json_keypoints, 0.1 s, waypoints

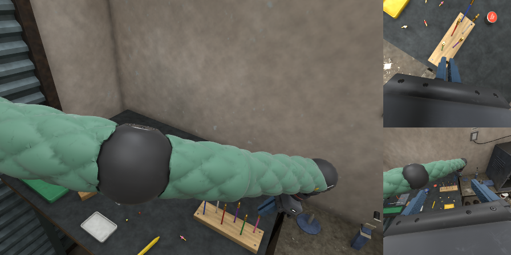R 635 -122 560, 53 78 -34, 83 -55 5, 110. L 953 255 142, -48 14 -87, 26 97 1, 7. Camera 648 -154 727, 12 83 -54, 99 -11 6
{"right": {"points": [571.8, -215.3, 600.6, 581.0, -86.5, 556.6, 689.6, -157.8, 562.7]}, "left": {"points": [1010.5, 238.2, 246.1, 956.2, 268.0, 142.5, 949.3, 242.0, 142.1]}}

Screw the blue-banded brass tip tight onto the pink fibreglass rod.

{"right": {"points": [573.0, -214.5, 601.0, 582.3, -85.7, 556.8, 690.8, -157.0, 563.1]}, "left": {"points": [1003.8, 221.4, 244.9, 958.5, 262.3, 141.1, 947.7, 245.5, 141.1]}}
